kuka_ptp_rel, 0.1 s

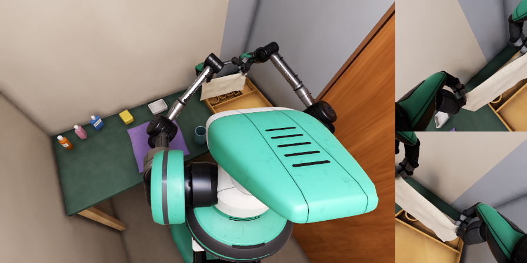R joints 80 31 -60 71 61 -70 10, 667 -155 220, 1 -5 -100, 92 38 -1, 0, tips 16 42 122, 24 57 125, 6 56 124, -11 43 56, -22 42 51. L joints 65 9 -44 83 17 -99 53, 610 38 218, 1 -3 -100, -97 -24 -1, 1, tips 17 -42 122, 24 -59 125, 6 -57 124, -10 -43 56, -22 -42 51. Torso joints 284. Base. Camera -134 162 940, 52 -7 -85, -6 -100 4

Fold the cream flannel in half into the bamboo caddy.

R: PTP_REL {A1 0.92, A2 -1.19, A3 0.72, A4 -6.52, A5 2.13, A6 1.12, A7 -7.05}
L: PTP_REL {A1 2.08, A2 -4.22, A3 -1.79, A4 -5.85, A5 -1.18, A6 0.96, A7 3.00}
L: GRIP(0.0)
